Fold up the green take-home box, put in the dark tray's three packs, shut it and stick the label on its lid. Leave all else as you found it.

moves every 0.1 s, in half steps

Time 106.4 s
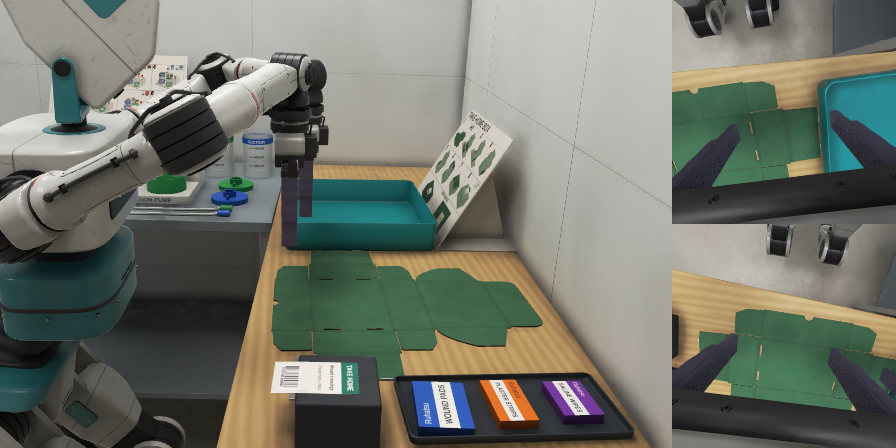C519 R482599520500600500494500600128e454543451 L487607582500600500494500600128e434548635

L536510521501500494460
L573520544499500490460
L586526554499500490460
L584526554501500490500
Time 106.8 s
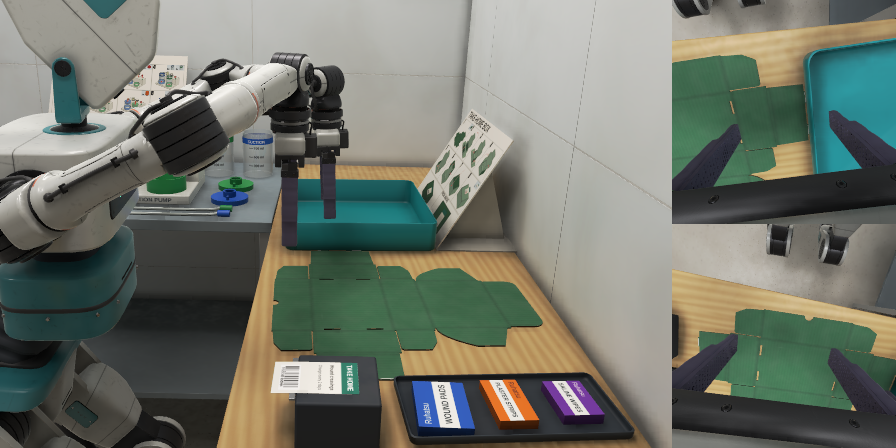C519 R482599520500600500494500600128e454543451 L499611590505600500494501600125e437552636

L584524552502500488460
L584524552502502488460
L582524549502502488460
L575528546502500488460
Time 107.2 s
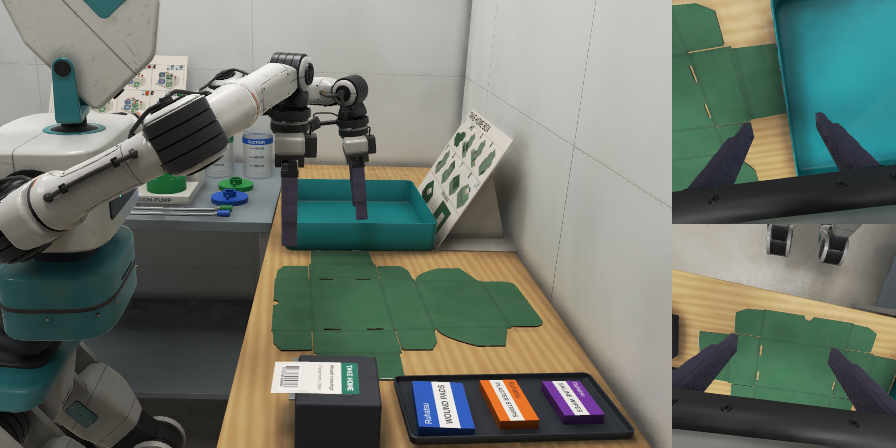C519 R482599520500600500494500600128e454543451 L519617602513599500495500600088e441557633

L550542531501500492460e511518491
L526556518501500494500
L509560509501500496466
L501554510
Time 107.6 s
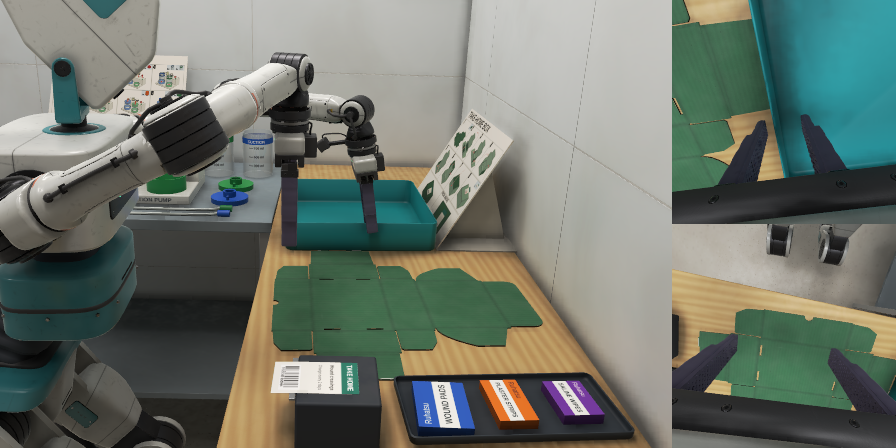C519 R482599520500600500494500600128e454543451 L524629607516599501495500600044e443562632

L496534518
L493514525500502500500
L488502531500504500500
L483500536500504500500
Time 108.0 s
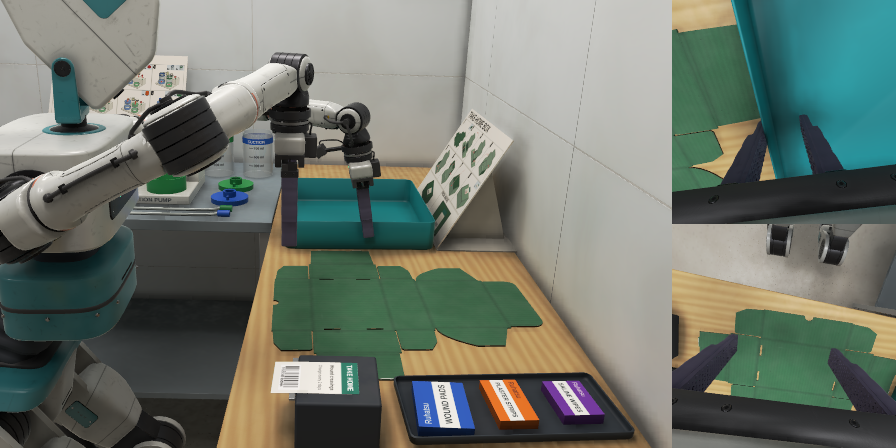C519 R482599520500600500494500600128e454543451 L522632612516599500497500600044e441564636

L481500538500504500500
L479500536500504500500
L479500536
L482496532500504500500
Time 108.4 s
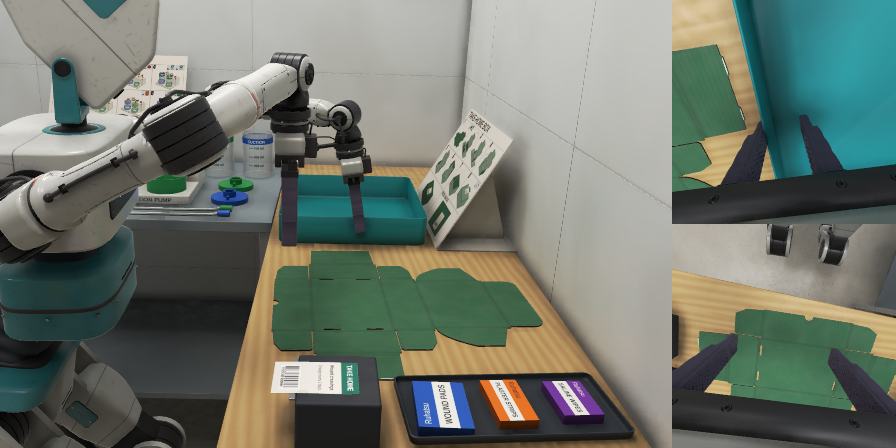C519 R482599520500600500494500600128e454543451 L518632620517599500499500600044e436565642

L489480511
L496458485
L499438474
L494434471
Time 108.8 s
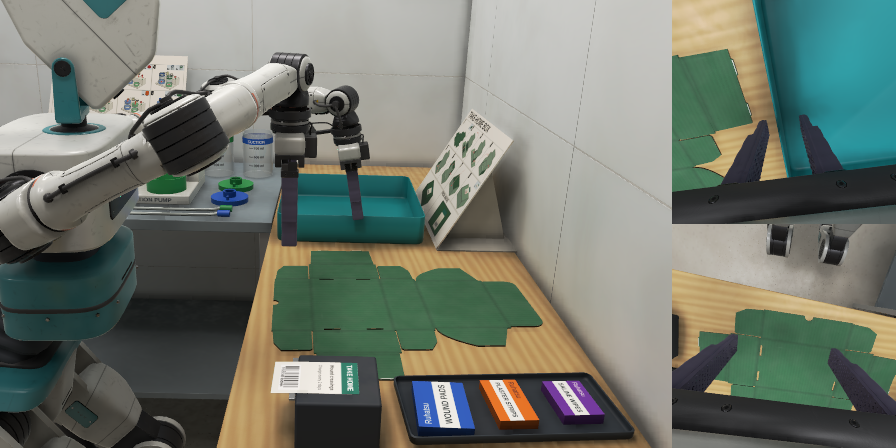C519 R482599520500600500494500600128e454543451 L517622617517599500500500600044e434562643

L480450451498498502500e497470490
L466472425496496501500e495478495
L459486412494494501500e494482497
L458488408494494501500
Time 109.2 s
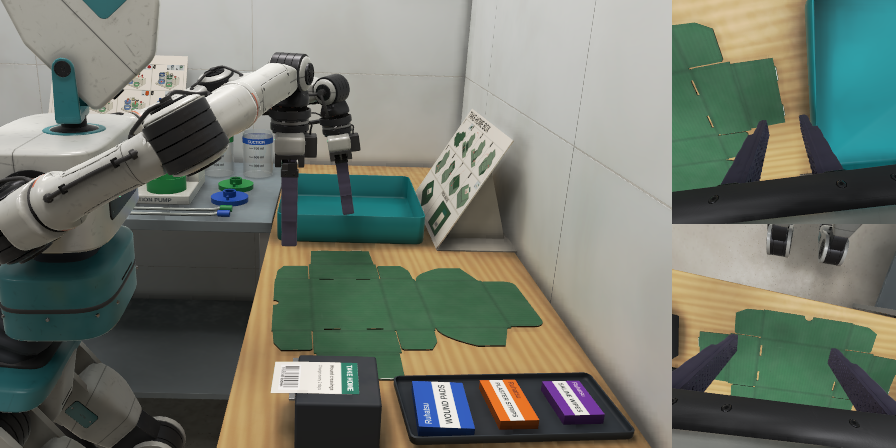C519 R482599520500600500494500600128e454544451 L509616601516599497497503600044e434556641

L456488407494496501500
L459490412494496501500
L475494446
L492498483
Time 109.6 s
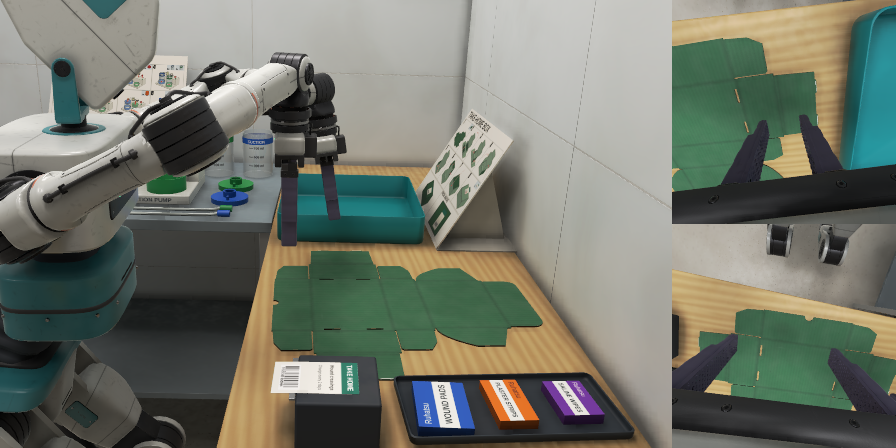C519 R482599520500600500494500600128e454544451 L502614586516599495494506600044e435554639

L500500500498500500500
hold
hold
R532528516510502497460 L470506480498500500460
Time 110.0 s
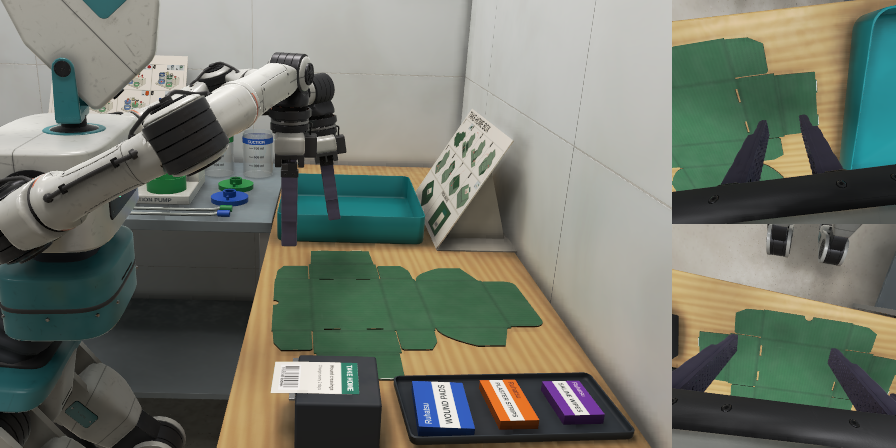C519 R483599520500600501494499600128e454544451 L502614586517598494494507600044e434554639

R564556533523502495460 L439510460496500499460
R574568538527502494460 L430512452496500499460e480494517
R574566538529502492500 L429512454496500499466e482492514
R575566540529502492460 L427512454494500499500e485494510
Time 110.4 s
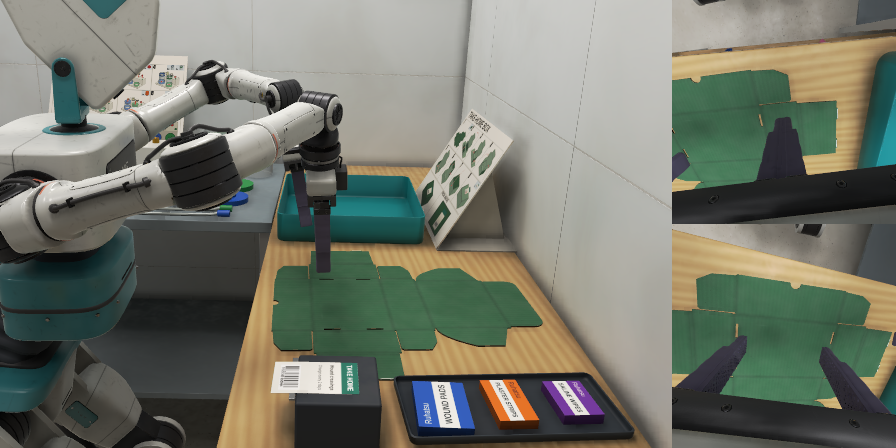C519 R499614528505598521495479598092e459554449 L486617576518598491494510599000e431553642

R575566540527502492460 L428512452
R574566538527504492460 L429512454496500499500
R570564536527504492460 L429512454494500499500
R551568527519502492460 L430512452494500499500
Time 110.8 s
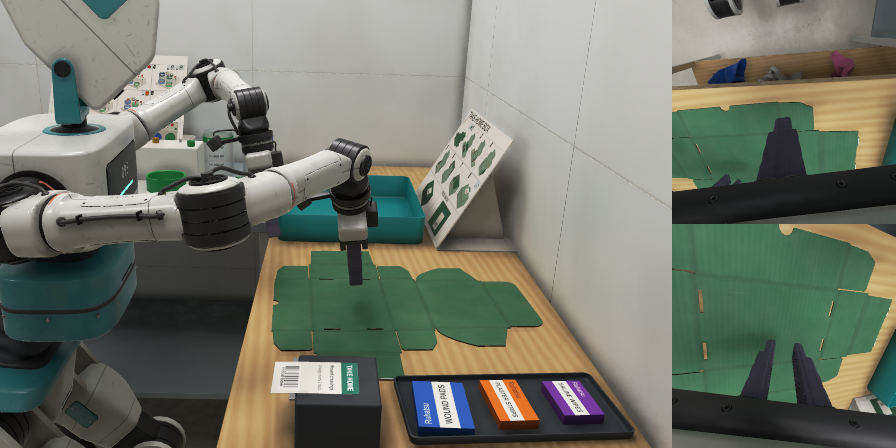C519 R514628536510591539496461592015e463568449 L470620565520597488494514599000e429552643

R530570516511500495475 L429512454496502499500e503486490
R513564508506500497500 L429512454496502499500e506482485
R499550504 L433516455496500499500e511484481
R473528504 L446528463496500501500e515494482
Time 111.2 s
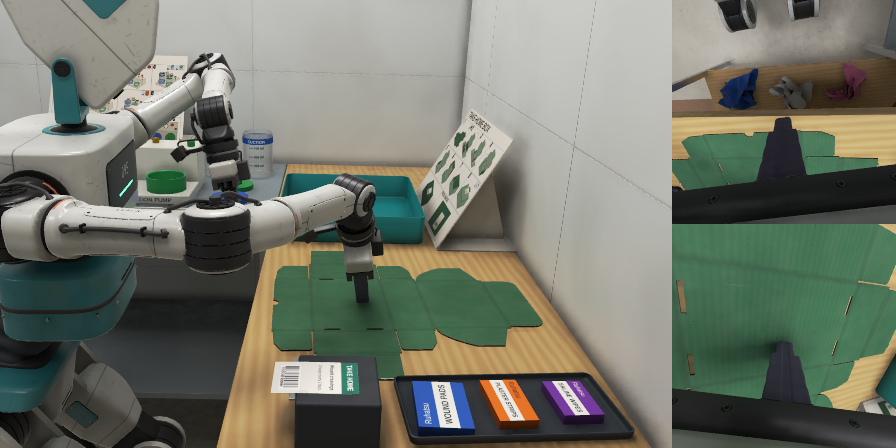C519 R516639538513589543495457590000e463576449 L455623555521597485495516599000e430548640

R448516509e494490483 L463542473496500501500e518504484
R433516515 L485560488e522516487
R431516515 L501568496e525528491
R442524510 L504546499
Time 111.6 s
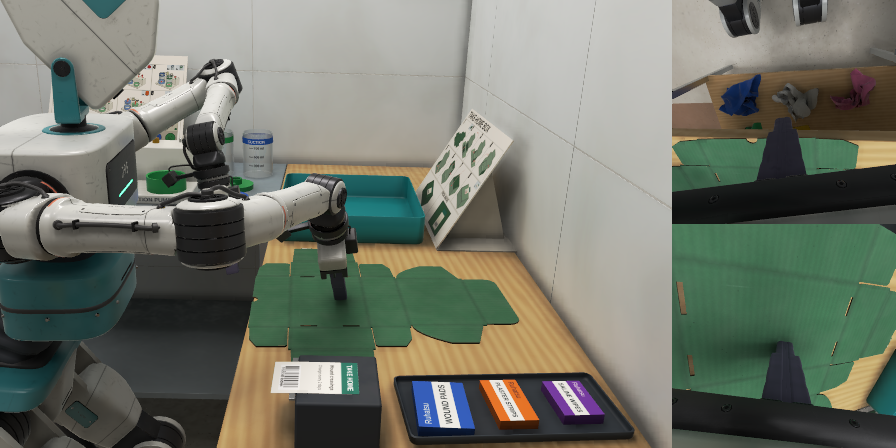C519 R505639540514589543495457590000e462573445 L452636553520597484494517598000e435551637

R457530508
R469530504
hold
R477530503
hold
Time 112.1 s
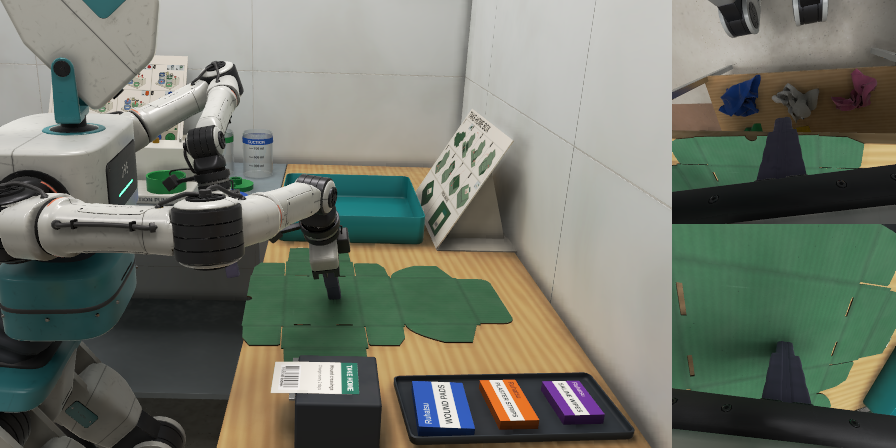C519 R503639541515589544495457590000e462572443 L453636553520597484494517598000e436552636

hold
hold
L502500502
hold
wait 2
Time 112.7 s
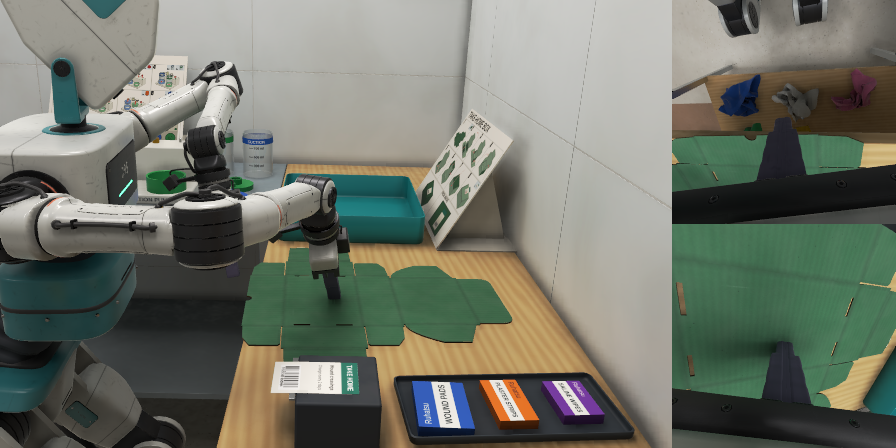C519 R503639541515589544495457590000e462572443 L453636553520597484494517598000e436552637

L510526501500502500500
L520552503
L526552505500502500500
L526536505
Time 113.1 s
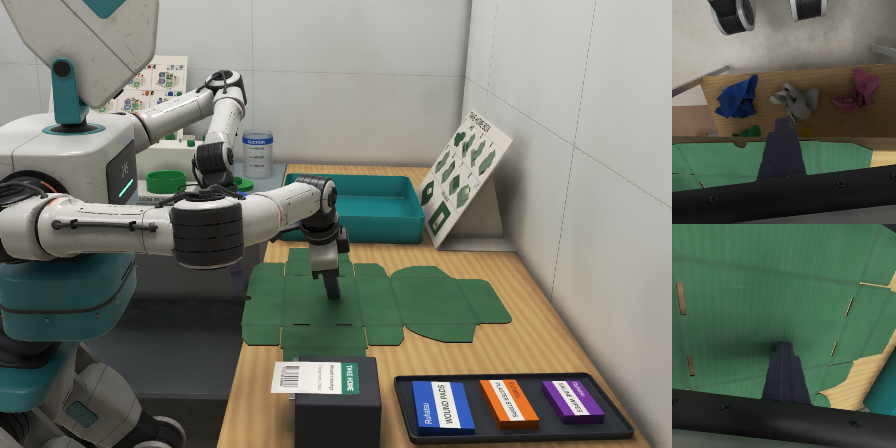C519 R503639541515589544495457590000e462572444 L457645554520597484496517598000e438557636

L522506503
L516480500
L518460500
L520452501e485474504
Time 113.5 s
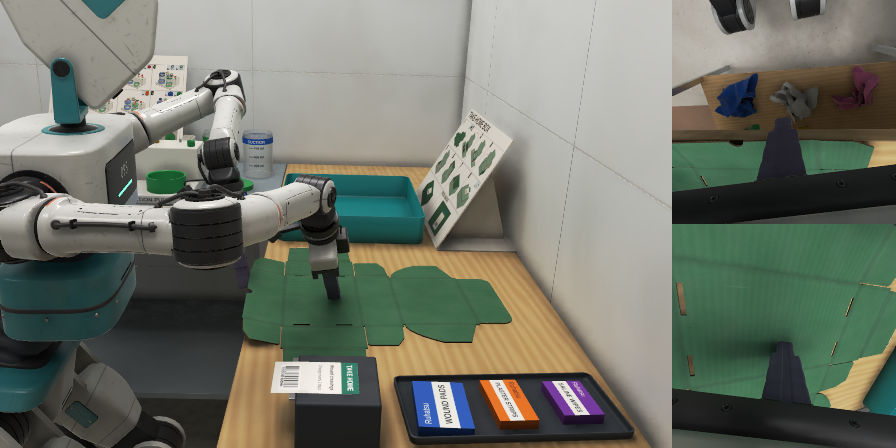C519 R503639541515589544494457590000e461572444 L458642554519597484496517598000e438557637

L526446501e483472504
L532442500500500500500e488478502
L546442502499500504500e494486499
L562446502499500506500e501490494
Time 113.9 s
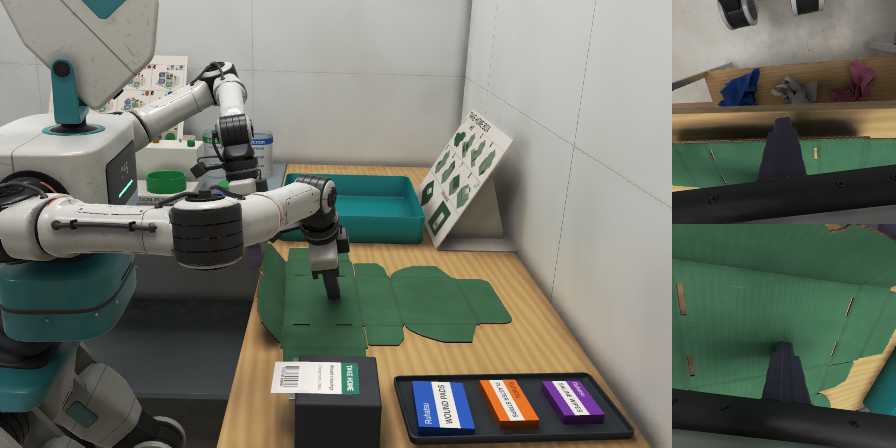C519 R503639541515589544495457590000e462572444 L465631554517597484496517598000e436553637

L574464504499502506500e510498487
L580482503499502506500e519506482
L582508503499500506500e527516475
L578530504499500504500e529524476
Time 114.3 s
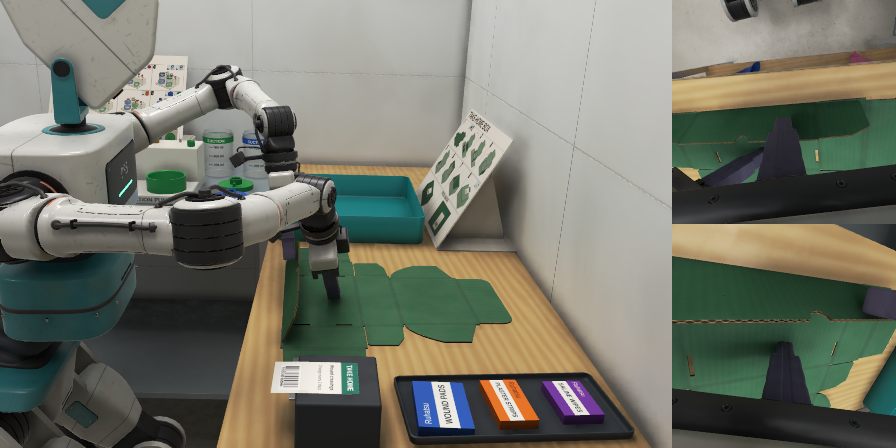C519 R503639541515589544495457590000e462572444 L481627555511598483496517598000e440554633

L564552504499502506500e529534478
L548562504499502506500e525534481
L532548502e516524488
L523534507
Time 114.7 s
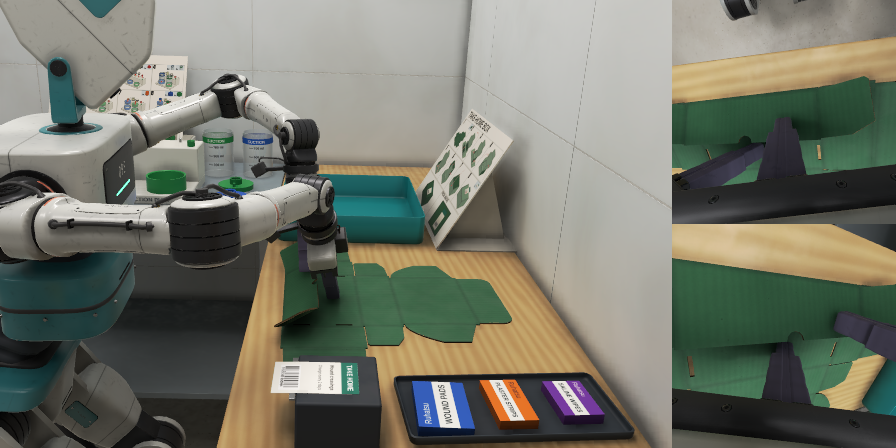C519 R502639541516588544494456590000e462572444 L489633554506598482497518598000e444559629

L510496519504498501500
L494456529505498505500
L482426528503500504500
L466420532503500504500
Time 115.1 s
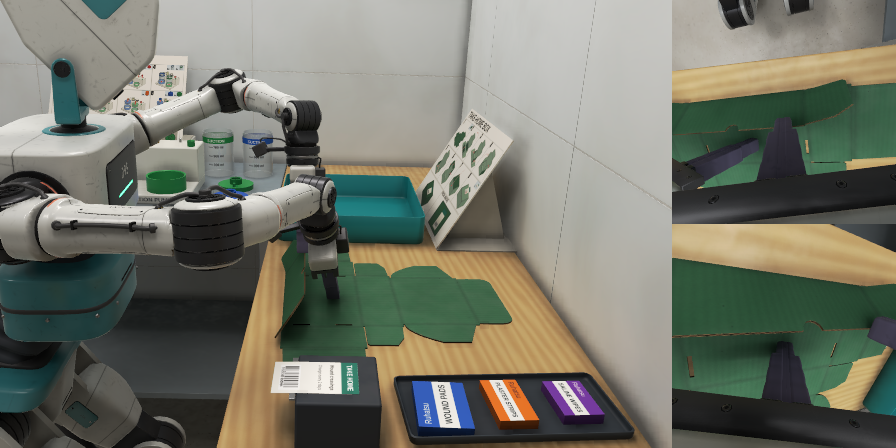C519 R502639541515589544495456590000e462572443 L486622560502599485496515599000e442556631

L448442540
L435468546502500502500e451482550
L429492551e446494555
L429512551
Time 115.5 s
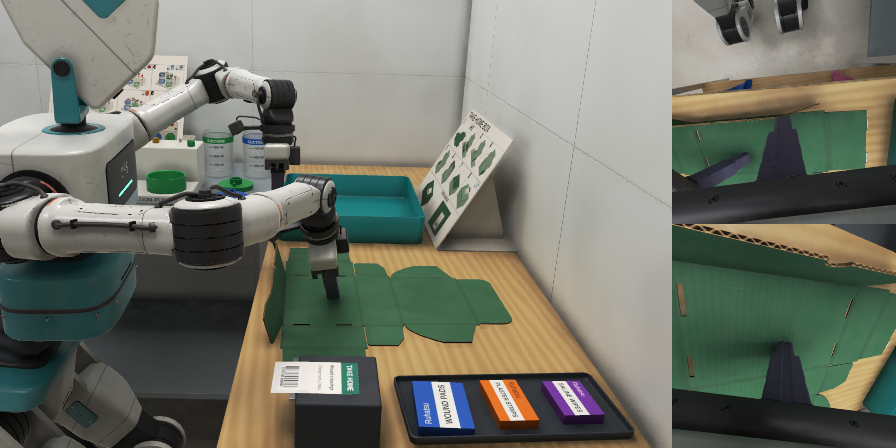C519 R502639541515589544495456590000e462572444 L472617570502599486496514599000e432552641

L444540543
L464564531
L493574521
L520570515
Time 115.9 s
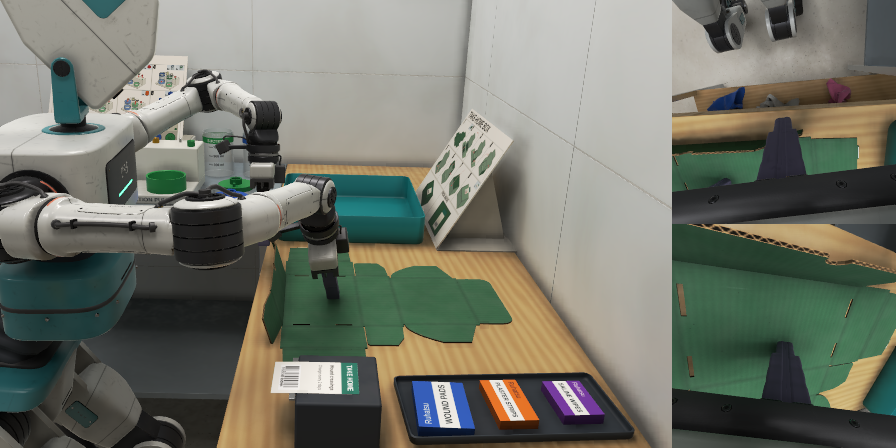C519 R502639541515589544495457590000e462572444 L466630576501599486496514599000e425559650

L545560510e522518489
L564546506e529512482
L575528500e538510471
L574524492e545508462
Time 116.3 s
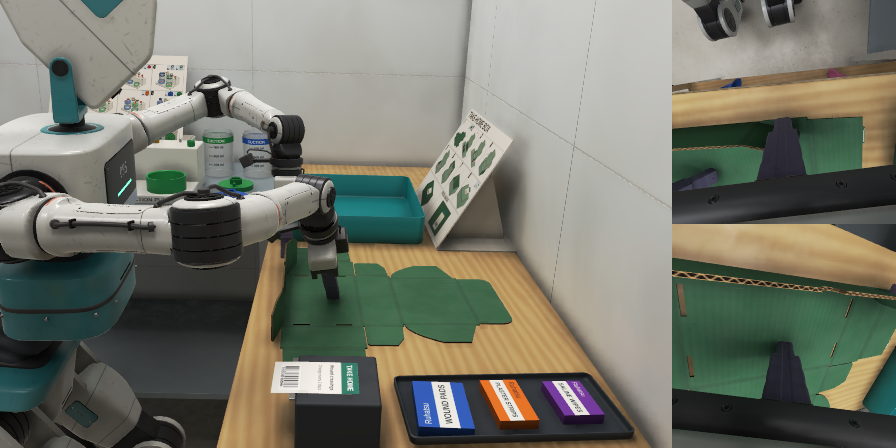C519 R502639541515589544494457590000e462572444 L480635577501599485496515599000e431562646

L570526471e553506449
L561516448e552500442
L534502430
L508498424
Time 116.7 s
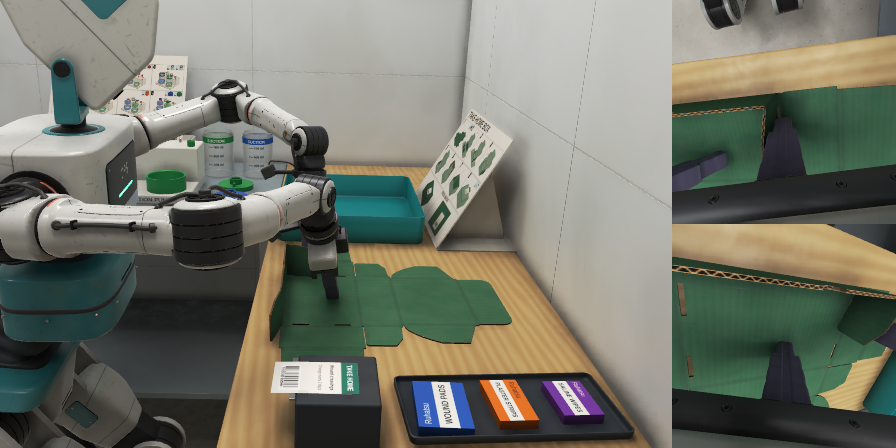C519 R502639541514589544495457590000e462572444 L489638567500599486496514599000e442562634

L481498429
L462500438
L471500464
L495500493
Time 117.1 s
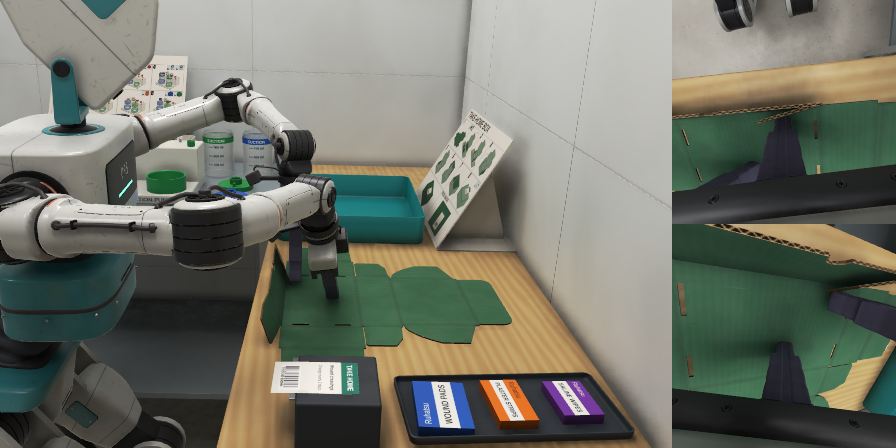C519 R502639541514589544495456590000e462572444 L483638554501599486496514599000e445561628

L532490520502500500500
L559482542506500501500
L568484553506500501500
L567492559506500501500e505498491
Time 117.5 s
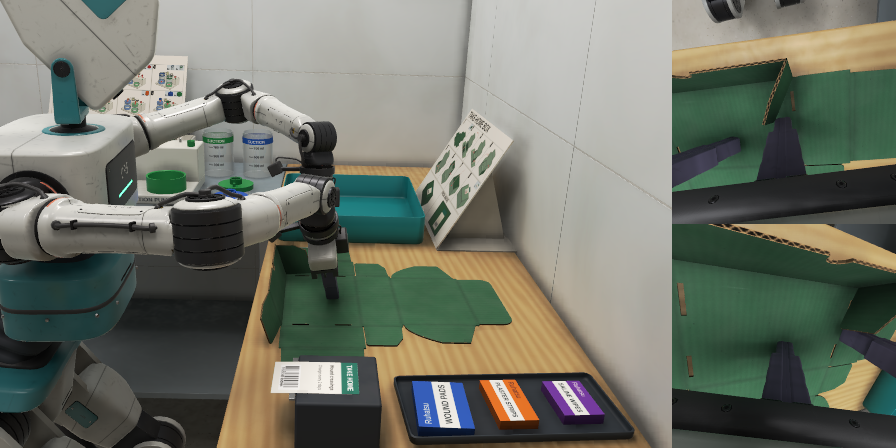C519 R502639541514589544495457590000e462572444 L495635564501599490495510599000e446561627

L566500563508500501500
L564502565508500499500
L562506567508500499500
L563504569508500499500
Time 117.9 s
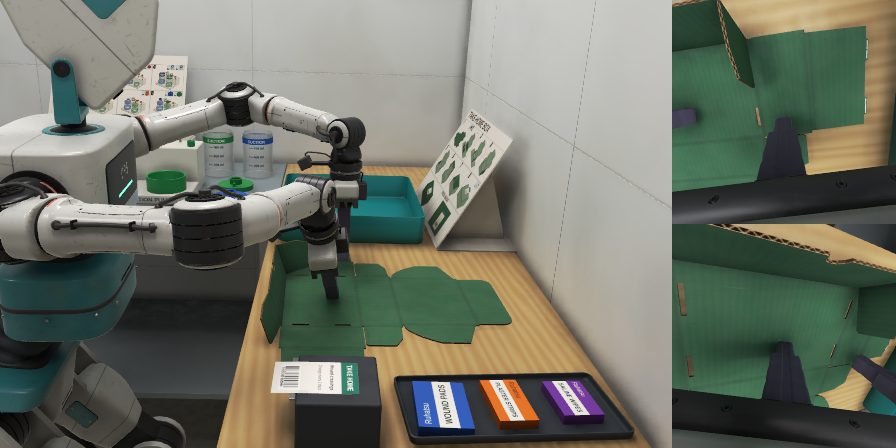C519 R502639541514589544495457590000e462572444 L509635578500600495496505600000e448562625

L563506569508500499500
L558504562508500499500
L535504539
hold
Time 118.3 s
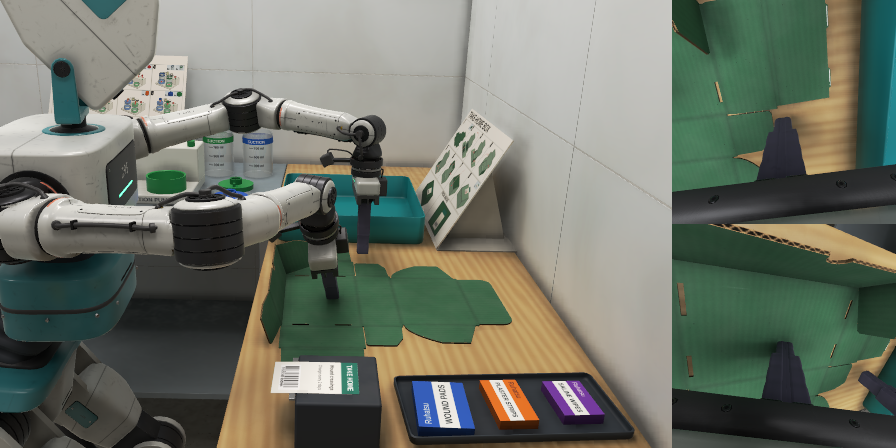C519 R502639541514589544495457590000e462572444 L519636589500600499496501600000e451565620

hold
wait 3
L502502500
hold
hold
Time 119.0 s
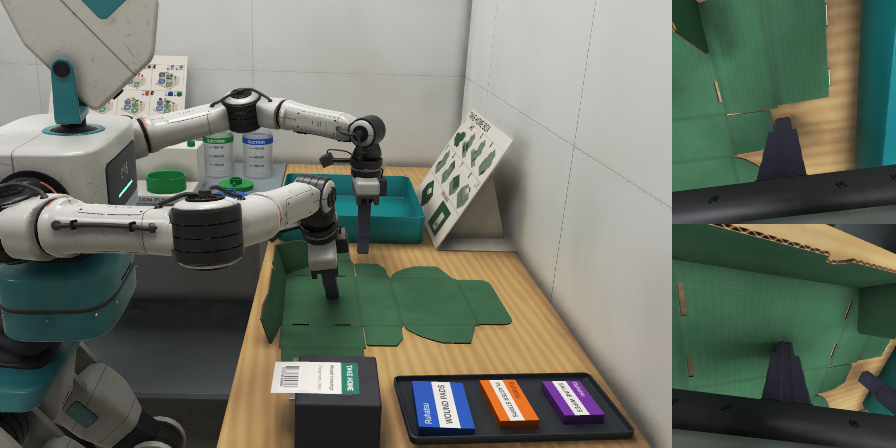C519 R502639541514589544495457590000e462572444 L519636588501600500496500600000e450565620

L502514498
L504524497500502500500
L505528495
L505526493500502500500
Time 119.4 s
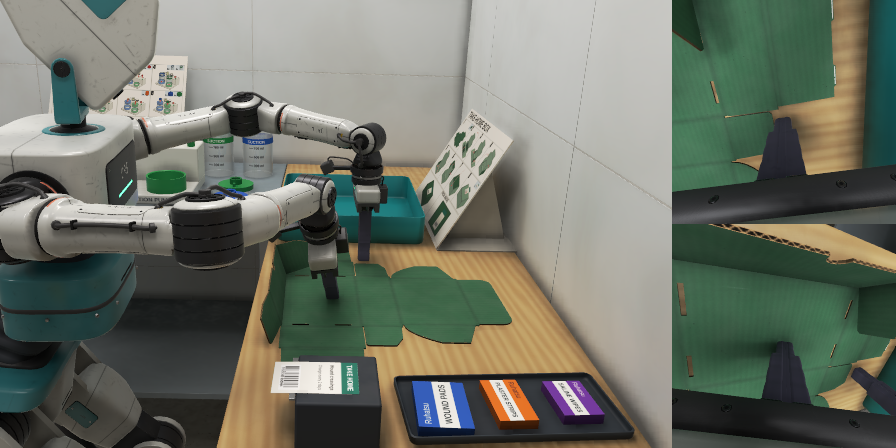C519 R502639541514589544495457590000e462572444 L519640587501600500497500600000e451567620

L504516486
L502506482
L500504486
L500502486
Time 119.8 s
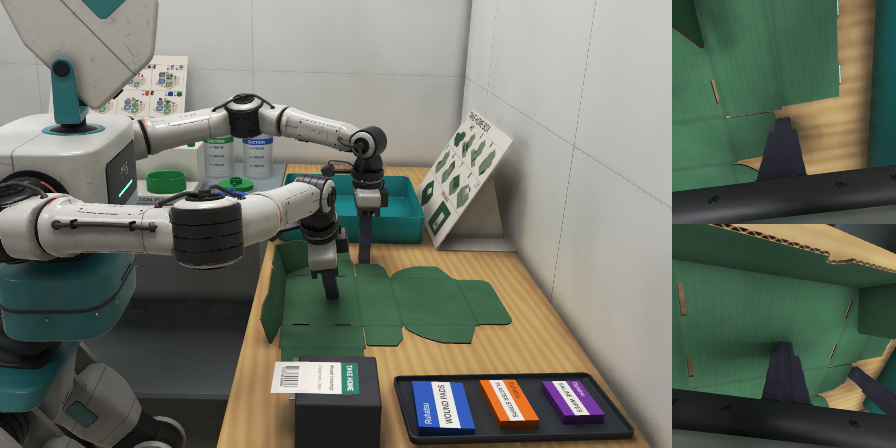C519 R502639541514589544495457590000e462572444 L520641586501600501497499600000e452568618

L500488484
L501472480
L501462476
L500462470
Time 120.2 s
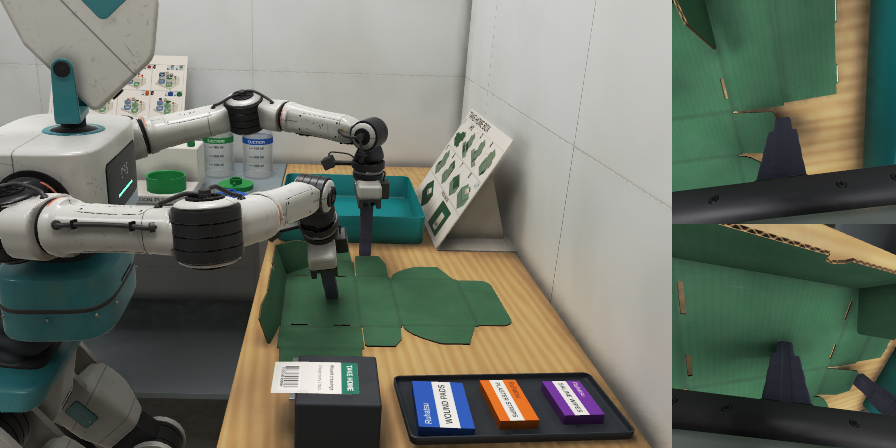C519 R502639541514589543495457590000e462572444 L520635585501600502497498600000e452565617

L500460456
L500458437
L501472419
L502494411
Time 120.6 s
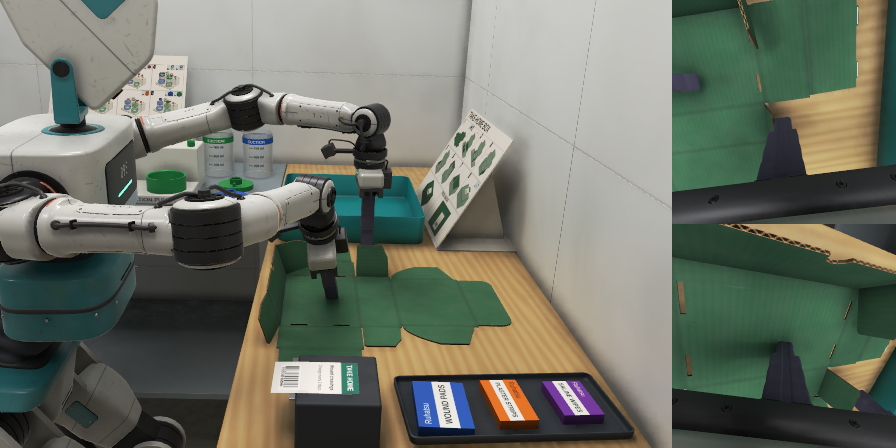C519 R502639541514589544495457590000e462572444 L520627572501600501497499600000e454562610

L504510422e514498443
L503528430e515508448
L504550442
L504560456
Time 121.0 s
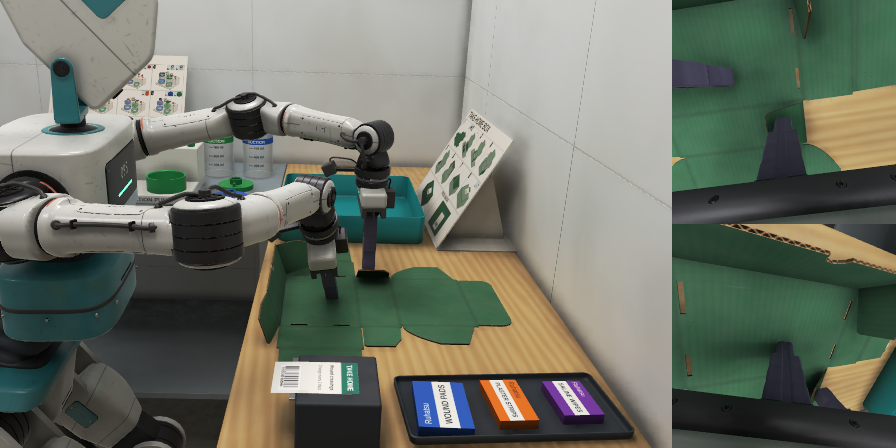C519 R502639541514589544495457590000e462572444 L520634558501600500497500600000e456564599

L503542478
L501510492498500500500
L494476499494500497500
L488452498489500494500
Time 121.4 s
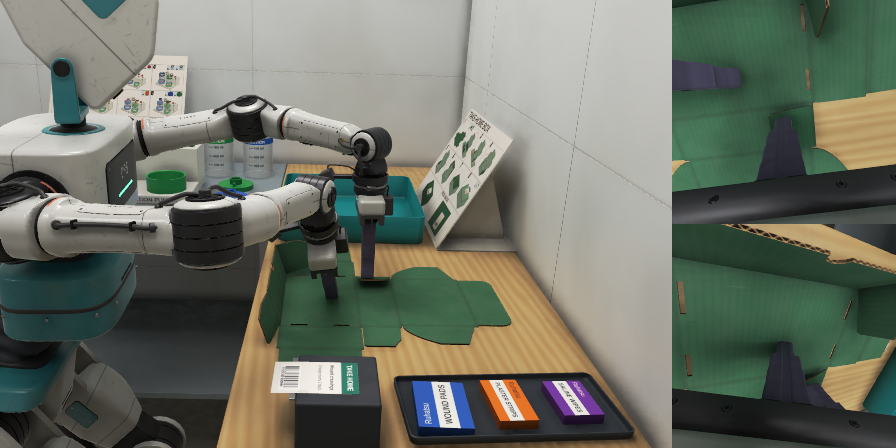C519 R502639541514589544495457590000e462572444 L519634555502600498497503600000e457565599

L484440500485500492500
L484444500487500494500
L490466499492500497500
hold
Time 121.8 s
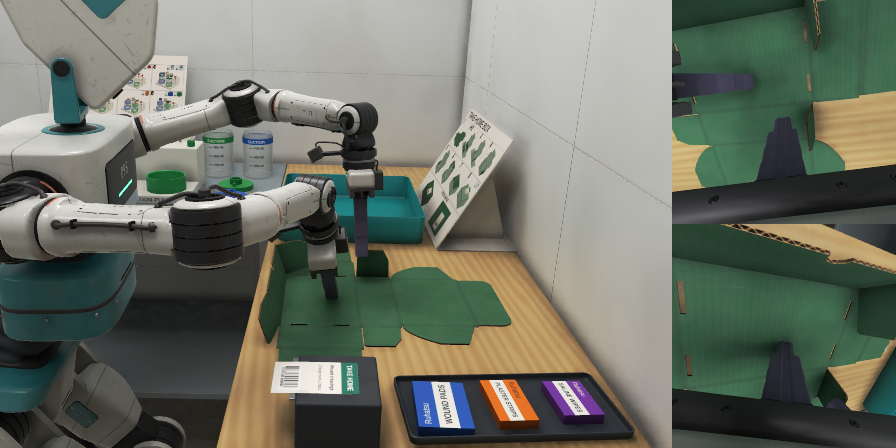C519 R502639541514589544495457590000e462572444 L516624555507599490497510599000e453559609

hold
hold
hold
hold
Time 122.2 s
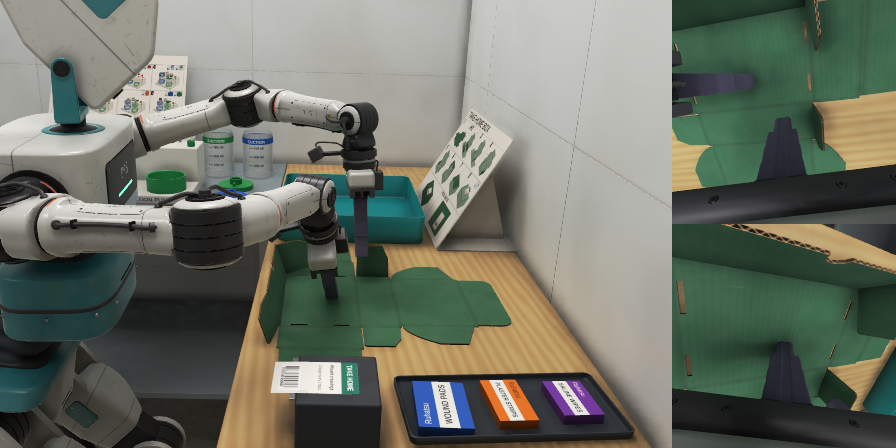C519 R502639541514589544495457590000e462572444 L516624555506599490497510599000e453559609

hold
hold
hold
R486502498497500506500 L489504490487478506500
R487476488495502507500 L476506481476454513500
